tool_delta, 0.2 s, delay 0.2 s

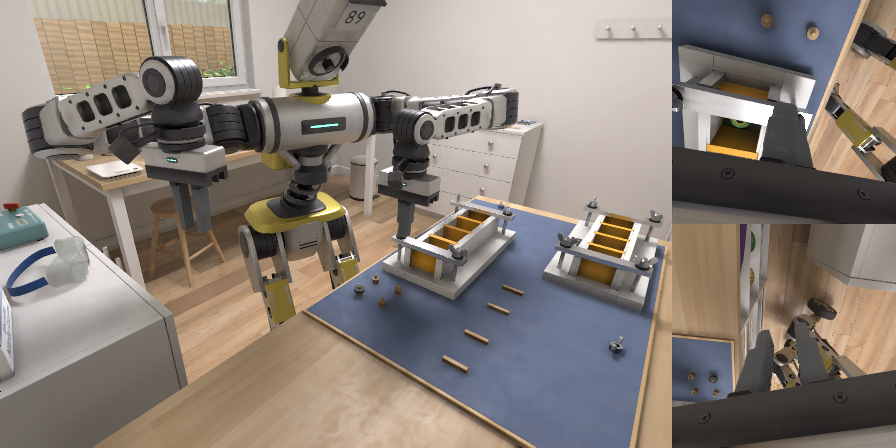R -218 251 537, 0 100 0, -93 0 36, 22. L 143 340 697, 0 100 0, -76 0 65, 0. Base. Camera 452, 0 42 91, 100 -1 0

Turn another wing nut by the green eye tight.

R500500500 L492539500499500492500 B500500500
